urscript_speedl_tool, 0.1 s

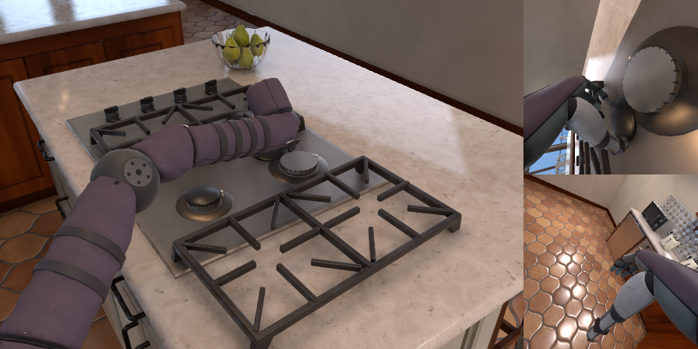R 159 407 8, 0 100 0, 98 0 -21, 114, tips 15 -24 137, 21 109 141, 4 109 141, -13 110 136, -28 111 118. L 4 615 1057, -38 83 40, -72 0 -70, 47, tips 15 1 140, 15 -86 140, 7 -35 75, -9 -33 65, -22 -33 59. Camera 635, -1 55 83, 100 2 0

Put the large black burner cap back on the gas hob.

speedl(in_tool([0.000, 0.000, 0.000, 0.00, 0.00, 0.00]), a=5) # right
rq_move(0) # right
set_thumb([0.000, 0.000, 0.000]) # right
set_index([0.000, 0.000, 0.000]) # right
set_middle([0.000, 0.000, 0.000]) # right
set_ring([0.000, 0.000, 0.000]) # right
set_little([0.000, 0.000, 0.000]) # right
speedl(in_tool([0.010, 0.047, -0.008, 0.00, 0.00, 0.00]), a=5) # left
rq_move(166) # left
set_thumb([0.000, 0.000, 0.000]) # left
set_index([0.001, 0.010, 0.000]) # left
set_middle([0.000, 0.000, 0.000]) # left
set_ring([0.000, 0.000, 0.000]) # left
set_little([0.000, 0.000, 0.000]) # left
